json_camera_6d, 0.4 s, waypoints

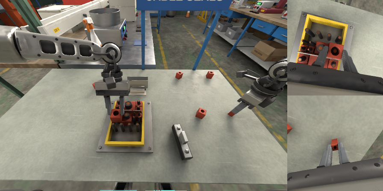R 412 62 443, -1 66 75, 85 -40 35, 17. L -108 62 392, -1 94 35, -100 -1 1, 38. Base. Head 0 49. Camera 420, 0 -66 -75
{"right": {"position": [0.412, 0.062, 0.443], "rotation": [-0.533, -0.640, 0.554, 0.846, -0.398, 0.354], "gripper": 0.017}, "left": {"position": [-0.108, 0.062, 0.392], "rotation": [-0.009, 0.346, -0.938, -1.000, -0.010, 0.006], "gripper": 0.038}, "base": [0.000, 0.000, 0.000], "head": [0.001, 0.850]}

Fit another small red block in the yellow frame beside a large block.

{"right": {"position": [0.411, 0.043, 0.422], "rotation": [-0.533, -0.640, 0.554, 0.846, -0.399, 0.354], "gripper": 0.010}, "left": {"position": [-0.108, 0.061, 0.391], "rotation": [-0.009, 0.346, -0.938, -1.000, -0.010, 0.005], "gripper": 0.054}, "base": [0.000, 0.000, 0.000], "head": [0.001, 0.849]}
